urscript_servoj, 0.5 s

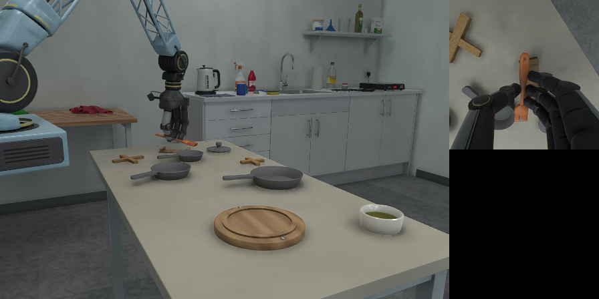R joints -20 36 6 106 3 36 -12, 650 292 73, 1 10 -99, 83 55 6, 6, tips 0 -18 175, 30 14 177, 0 12 178, -30 10 178. Torso joints 481. Camera -24 -959 336, 58 78 -22, 81 -59 1
servoj([-0.3448, 0.6201, 0.0999, 1.8539, 0.0555, 0.6211, -0.2081])
rq_move(244)
set_thumb([0.000, -0.018, 0.175])
set_index([0.030, 0.014, 0.177])
set_middle([0.000, 0.012, 0.178])
set_ring([-0.030, 0.010, 0.178])
set_torso([0.481])

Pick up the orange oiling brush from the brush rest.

servoj([-0.4550, 0.6396, 0.0335, 1.8436, -0.0798, 0.5705, -0.1979])
rq_move(255)
set_thumb([0.000, 0.002, 0.166])
set_index([0.030, 0.004, 0.173])
set_middle([0.000, -0.001, 0.173])
set_ring([-0.030, 0.001, 0.174])
